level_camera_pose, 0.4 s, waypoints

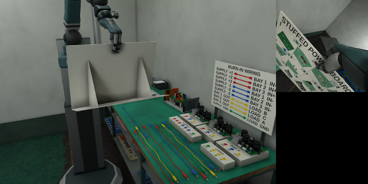R -105 123 930, -3 100 3, 56 4 -83, 0, tips 16 38 124, 22 51 125, 2 48 125. Base. Camera 1527, -1 33 94, 100 3 0
R474531483497600503556504417000t500500500i500500500m500500500 B500500500

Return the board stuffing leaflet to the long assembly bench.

R485531493495600501566504425000t500524490i498487493m503491495
